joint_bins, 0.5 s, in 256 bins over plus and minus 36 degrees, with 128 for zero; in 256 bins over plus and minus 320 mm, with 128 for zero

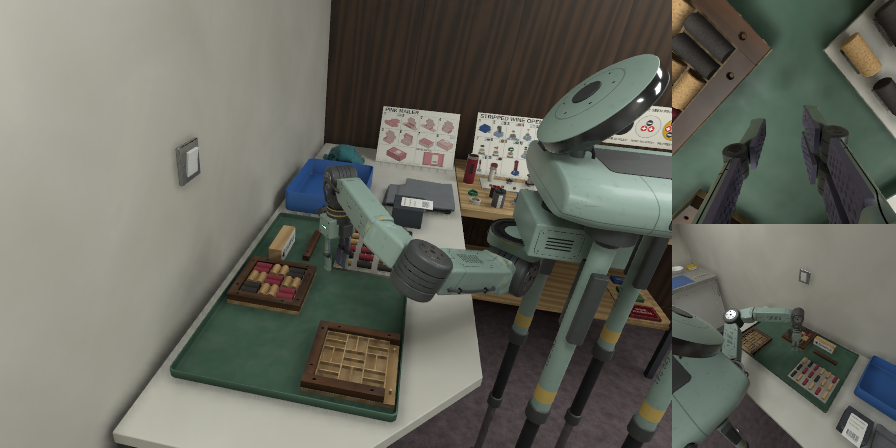R joints -54 107 77 110 69 96 -14, 666 -35 82, 0 0 -100, -71 -71 0, 34. Torso joints 546. Base. Camera 515 989 741, 13 -88 -46, -98 -18 6

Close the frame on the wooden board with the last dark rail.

207 125 144 64 141 133 199 71 128 128 128 128
